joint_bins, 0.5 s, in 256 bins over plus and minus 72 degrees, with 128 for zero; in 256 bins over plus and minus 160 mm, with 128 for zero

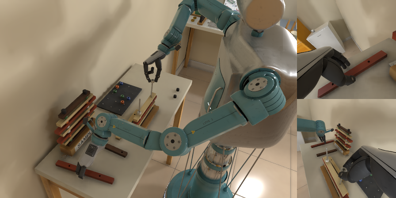R joints 108 57 -124 132 43 -31 96, 389 -106 211, -13 48 -87, 97 26 0, 6, tips 16 31 125, 15 61 125, 7 44 67. L joints 53 17 -51 53 6 -83 113, 613 298 33, 23 -4 -97, -19 -98 0, 34, tips 15 -23 124, 21 -71 126, 4 -71 125. Torso joints 417. Camera 353 841 892, 4 -76 -65, -99 -10 6

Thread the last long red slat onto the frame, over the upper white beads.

104 126 135 120 105 130 135 0 127 126 128 128 128 128 128 128 128 128 125 128 121 127 133 129 42 128 122 128 128 136 127 128 136 128 128
